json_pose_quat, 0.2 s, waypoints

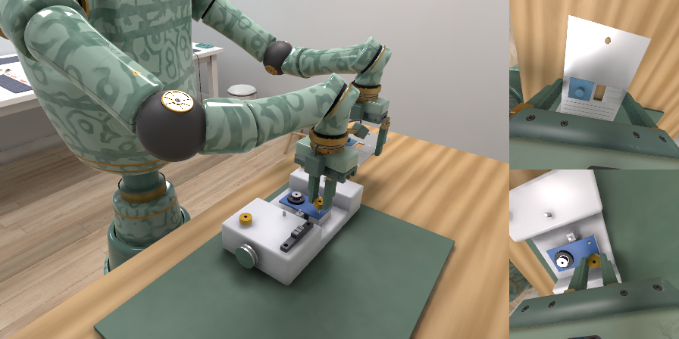R 498 -85 97, -1 0 -100, 91 -42 0, 22. L 543 159 118, 0 0 -100, 94 -34 0, 106. Base. Camera 561 -681 513, -28 82 -51, 95 32 0
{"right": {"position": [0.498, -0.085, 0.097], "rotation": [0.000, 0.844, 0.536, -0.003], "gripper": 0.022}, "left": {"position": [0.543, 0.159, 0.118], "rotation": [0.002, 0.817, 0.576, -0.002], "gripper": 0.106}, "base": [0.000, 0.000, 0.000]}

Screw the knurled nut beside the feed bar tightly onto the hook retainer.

{"right": {"position": [0.497, -0.085, 0.096], "rotation": [0.001, 0.845, 0.535, -0.003], "gripper": 0.011}, "left": {"gripper": 0.095}}
